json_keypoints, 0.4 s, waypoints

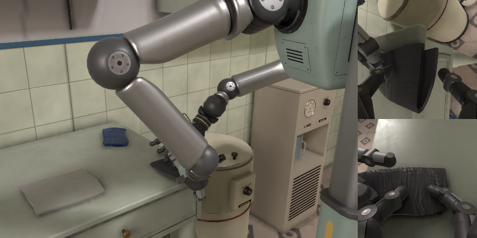R 332 345 872, -21 74 -64, 96 28 1, 28, tips 0 -23 145, 23 103 129, 0 22 146, -23 103 129. L 233 321 847, 73 -21 -65, -68 -19 -71, 63, tips 0 41 145, 23 -102 129, 0 -40 147, -23 -101 130. Camera -634 701 1393, 87 -34 -34, -37 -93 0
{"right": {"points": [356.9, 256.6, 949.2, 308.7, 338.5, 872.3, 354.4, 352.0, 872.7], "thumb": [0.0, -23.4, 145.2], "index": [23.0, 103.0, 128.8], "middle": [0.0, 22.0, 146.4], "ring": [-23.0, 103.0, 128.8]}, "left": {"points": [144.8, 346.6, 924.4, 204.4, 313.3, 817.2, 261.1, 329.5, 876.2], "thumb": [0.0, 41.2, 144.8], "index": [23.0, -102.5, 129.3], "middle": [0.0, -39.9, 147.0], "ring": [-23.0, -101.4, 130.3]}}

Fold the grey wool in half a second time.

{"right": {"points": [356.7, 257.9, 949.0, 307.9, 339.3, 871.5, 355.5, 353.3, 872.1], "thumb": [0.0, -25.4, 145.2], "index": [23.0, 103.2, 129.2], "middle": [0.0, 22.0, 146.5], "ring": [-23.0, 103.2, 129.2]}, "left": {"points": [141.3, 344.8, 925.2, 204.9, 312.6, 822.2, 253.6, 326.6, 872.9], "thumb": [0.0, 34.9, 144.8], "index": [23.0, -102.9, 129.5], "middle": [0.0, -33.7, 146.9], "ring": [-23.0, -102.9, 129.7]}}
